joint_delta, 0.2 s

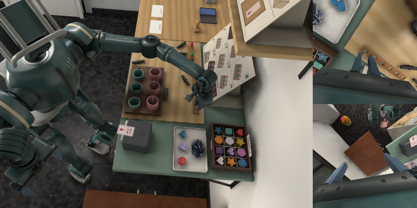R joints -8 131 34 99 -45 101 -151, 357 -322 317, 0 0 -100, 0 100 0, 110. L joints 92 25 -87 40 -92 93 -116, 634 290 64, 0 0 -100, -76 65 0, 19. Torso joints 371. Base. Camera 719 -362 1031, -23 49 -84, 88 48 4

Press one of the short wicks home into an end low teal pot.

L496501500503499496501500 B500500500
